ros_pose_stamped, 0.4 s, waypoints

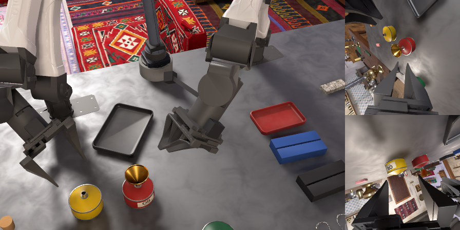R 311 -321 868, 73 42 -53, -39 90 18, 75. L 377 -124 928, 16 -63 -76, 8 78 -63, 20. Camera 827 -305 1519, -64 28 -72, 40 92 0
right_pose: {position: {x: 0.3110, y: -0.3206, z: 0.8675}, orientation: {x: -0.135, y: 0.865, z: 0.175, w: 0.450}}
right_gripper: {position: 0.0750}
left_pose: {position: {x: 0.3770, y: -0.1235, z: 0.9276}, orientation: {x: 0.008, y: 0.938, z: -0.334, w: 0.090}}
left_gripper: {position: 0.0205}

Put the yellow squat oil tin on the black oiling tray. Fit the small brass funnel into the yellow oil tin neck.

right_pose: {position: {x: 0.3178, y: -0.3232, z: 0.8556}, orientation: {x: -0.202, y: 0.851, z: 0.136, w: 0.465}}
left_pose: {position: {x: 0.3703, y: -0.1403, z: 0.9232}, orientation: {x: 0.013, y: 0.940, z: -0.332, w: 0.078}}
